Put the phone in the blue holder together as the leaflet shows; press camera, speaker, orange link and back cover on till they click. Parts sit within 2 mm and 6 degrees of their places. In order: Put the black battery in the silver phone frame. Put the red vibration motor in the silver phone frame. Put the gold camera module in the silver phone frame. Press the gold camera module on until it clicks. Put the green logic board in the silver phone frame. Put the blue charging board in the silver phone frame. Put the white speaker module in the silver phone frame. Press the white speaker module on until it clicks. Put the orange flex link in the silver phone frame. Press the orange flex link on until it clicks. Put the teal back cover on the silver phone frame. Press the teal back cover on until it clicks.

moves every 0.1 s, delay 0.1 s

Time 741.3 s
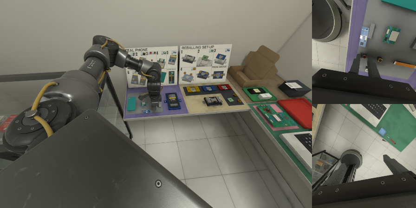C551 R648543247500600500579500439110e614477194 L498657368500600500491500600022e446556370 E537551

hold
L499499500500500500486
hold
hold
hold
hold
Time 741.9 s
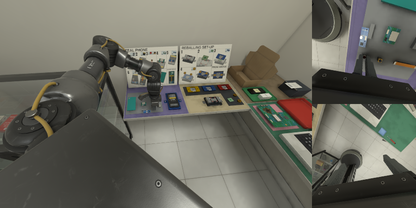C551 R648543247500600500579500439110e614477194 L498657368500600500491500600009e445556370 E537551

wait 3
L500493500
L502487501
L509485508
L517488516
L527491526e528491501
L534492533
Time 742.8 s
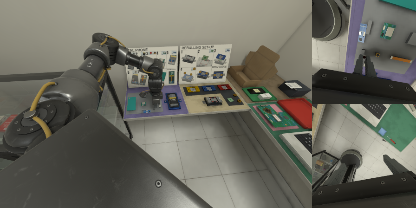C551 R648543247500600500579500439110e614478194 L501652371500600500491500600009e448553370 E537551

L539495537
L539498537
L538503537
L537505536
L530507529
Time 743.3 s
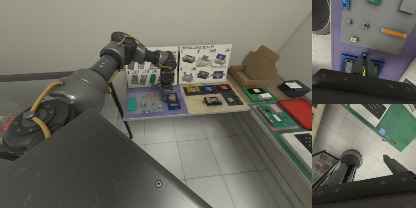C551 R648543247500600500579500439110e614478194 L518650388500600499491501600009e468553369 E537551

L521508520
L510509511
L503509504
L500506501501499500500
hold
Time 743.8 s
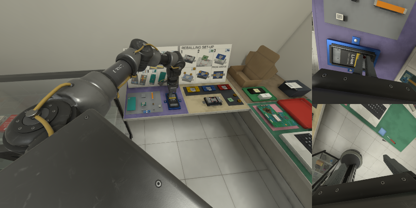C551 R648543247500600500579500439110e614478194 L527654397500600499491501600009e482558365 E537551

L500501500
hold
hold
L500500500500500500506
hold
hold
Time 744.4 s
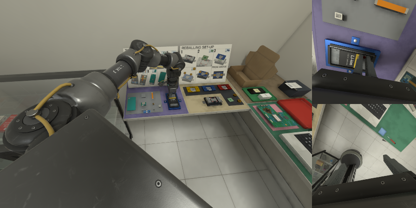C551 R648543247500600500579500439110e614478194 L528655397500600500491500600009e483559364 E537551

hold
hold
hold
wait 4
L500493500
L498488499500500500508
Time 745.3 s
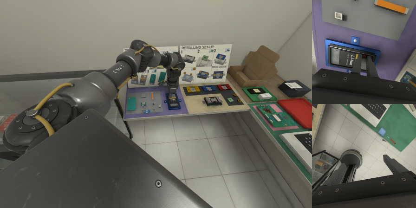C551 R648543247500600500579500439110e614478194 L528655397500600500491500600015e483559364 E537551

L492486496
L482491491e475487508
L470494485
L462496480
L458498478
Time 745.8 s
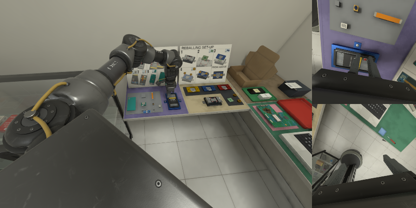C551 R648544247500600500579500439110e614478194 L522651394500600500491500600023e474554367 E537551

L458500478
L458503478499499500500
L460505478
L468505482e468499500
L478505488
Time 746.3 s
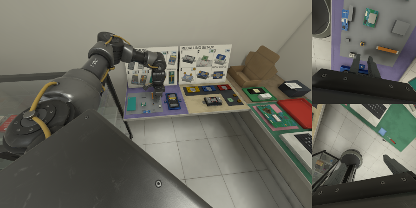C551 R648544247500600500579500439110e614478194 L502651383500600500490500599023e450553370 E537551

L488503494
hold
hold
hold
hold
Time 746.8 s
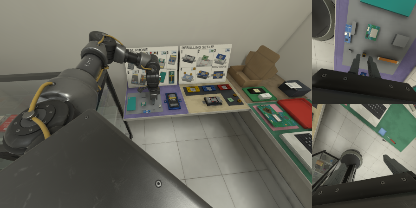C551 R648543247500600500579500439110e614477194 L496652380500600500490500599023e444552370 E537551

L500507500
L500513500
L499513500
L499508500
L500504499
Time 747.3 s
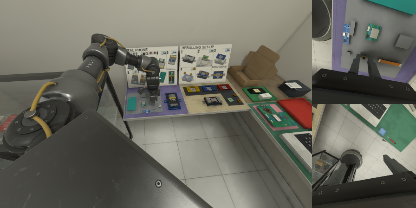C551 R648543247500600500579500439110e614477194 L495656380500600500490500599023e445555370 E537551

hold
hold
hold
L500500500500499500485
hold
hold
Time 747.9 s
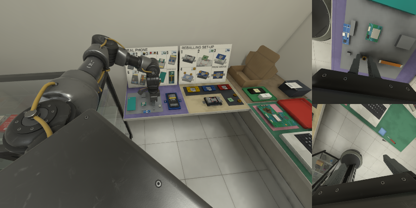C551 R648543247500600500579500439110e614477194 L496657380500600500489500599023e445555370 E537551

hold
hold
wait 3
L500493500
L501487501
L509485506
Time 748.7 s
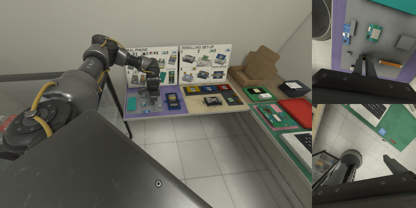C551 R648543247500600500579500439110e614477194 L496656380500600500489500599010e445555370 E537551

L517488512500501500500
L529491519
L536492525
L540495527
L540498527501501500500e550500496
